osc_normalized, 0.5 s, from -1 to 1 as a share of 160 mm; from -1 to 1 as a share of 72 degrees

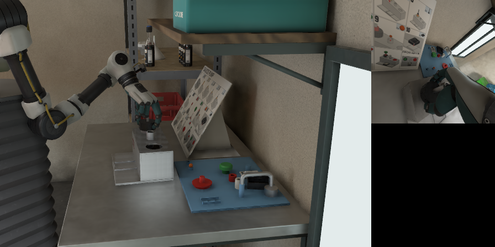R 396 -331 131, 0 0 -100, 13 -99 0, 53, tips 14 13 124, 25 80 126, 7 81 126, -10 41 57, -22 40 52. Base. Camera -487 -1278 517, 72 63 -29, 66 -75 0

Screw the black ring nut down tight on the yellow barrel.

[0.001, -0.003, 0.001, 0.005, 0.002, 0.481, -0.35, 0.002, -0.023, 0.000, -0.004, 0.051, -0.005, -0.006, 0.048, -0.004, 0.001, -0.009, 0.030, -0.001, 0.001, 0.014, 0.000, 0.000, 0.000]
